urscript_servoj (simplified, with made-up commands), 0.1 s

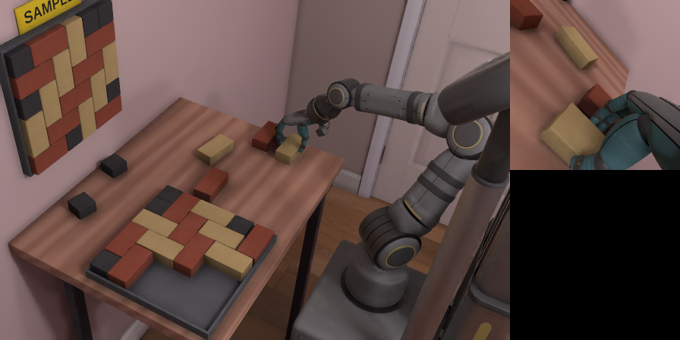R joints 137 36 108 122 -24 37 -18, 377 -203 29, 0 0 -100, 100 -4 0, 39, tips 13 13 104, 18 64 105, 4 65 105. Torso joints 357. Base. Camera -24 886 940, 31 -69 -66, -88 -47 7
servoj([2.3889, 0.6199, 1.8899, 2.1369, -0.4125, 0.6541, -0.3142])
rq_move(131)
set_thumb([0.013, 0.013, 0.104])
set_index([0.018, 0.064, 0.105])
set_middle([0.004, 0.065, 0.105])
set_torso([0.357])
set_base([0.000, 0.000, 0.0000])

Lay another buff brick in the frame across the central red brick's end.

servoj([2.4166, 0.6255, 1.9553, 2.0886, -0.3992, 0.7280, -0.3022])
rq_move(180)
set_thumb([0.015, 0.039, 0.098])
set_index([0.018, 0.047, 0.102])
set_middle([0.004, 0.055, 0.103])
set_base([0.000, 0.000, 0.0001])
